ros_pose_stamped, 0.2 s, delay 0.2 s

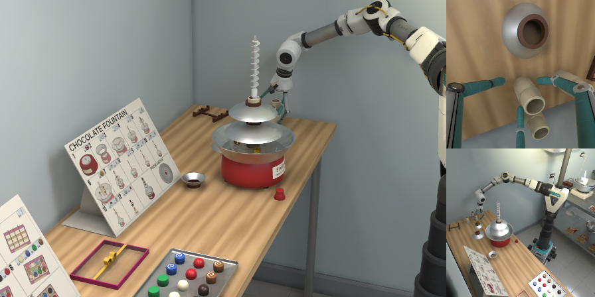R 514 -732 42, 15 -25 -96, 48 -83 29, 68, tips 0 -40 199, 35 21 199, -35 20 199. Base. Camera 596 1836 1078, 4 -91 -42, -100 -5 0
pose: {position: {x: 0.5139, y: -0.7320, z: 0.0420}, orientation: {x: 0.955, y: 0.259, z: 0.041, w: 0.141}}
gripper: {position: 0.0682}
thumb: {thumb_x: 0.0000, thumb_y: -0.0403, thumb_z: 0.1993}
index: {index_x: 0.0352, index_y: 0.0205, index_z: 0.1993}
middle: {middle_x: -0.0352, middle_y: 0.0200, middle_z: 0.1992}
base: {forward: 0.0000, left: 0.0000, turn_left: 0.000}

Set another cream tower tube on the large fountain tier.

pose: {position: {x: 0.5139, y: -0.7320, z: 0.0419}, orientation: {x: 0.955, y: 0.259, z: 0.041, w: 0.141}}
gripper: {position: 0.0382}
thumb: {thumb_x: 0.0000, thumb_y: -0.0239, thumb_z: 0.1994}
index: {index_x: 0.0208, index_y: 0.0118, index_z: 0.1993}
middle: {middle_x: -0.0207, middle_y: 0.0120, middle_z: 0.1992}
base: {forward: 0.0000, left: 0.0002, turn_left: 0.000}
